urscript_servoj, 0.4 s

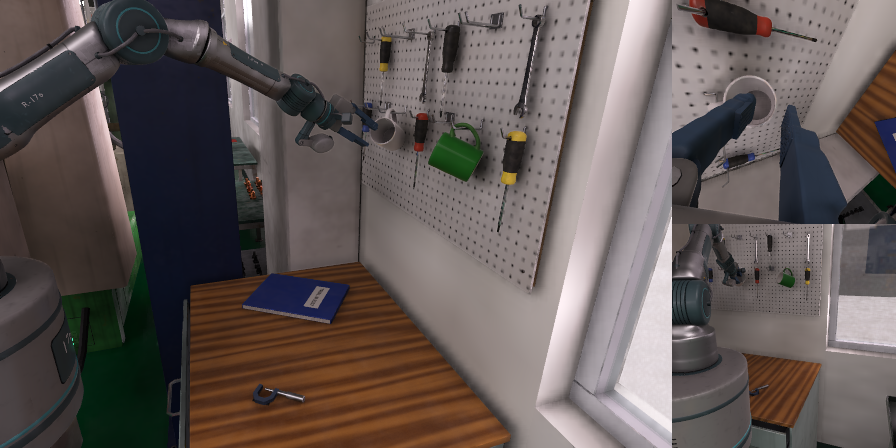R joints -13 50 64 -48 10 -27, 926 177 573, 86 7 -51, -51 16 -84, 36. Torso joints 521. Camera 305 -793 757, 45 82 -35, 88 -48 1
servoj([-0.2287, 0.8721, 1.1158, -0.8295, 0.1685, -0.4751])
rq_move(153)
set_torso([0.521])

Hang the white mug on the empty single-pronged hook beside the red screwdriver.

servoj([-0.2365, 0.7351, 1.2435, -0.3812, 0.3196, -0.8998])
